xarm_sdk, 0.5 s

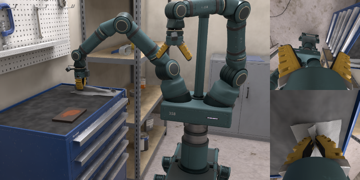R 168 -686 139, -2 0 -100, -100 -9 2, 1. L 459 -74 394, 0 0 -100, 0 -100 0, 87. Camera 1574 127 604, -91 -30 -29, -32 95 0
right.set_servo_cartesian([168.1, -686.1, 139.0, 178.9, -0.1, -85.1])
right.set_gripper_position(8)
left.set_servo_cartesian([458.6, -73.7, 393.6, 180.0, -0.1, 0.0])
left.set_gripper_position(848)

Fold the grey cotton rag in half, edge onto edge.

right.set_servo_cartesian([170.1, -685.5, 148.6, 160.7, 0.3, -86.6])
left.set_servo_cartesian([459.0, -73.8, 393.4, 180.0, 0.0, 0.0])
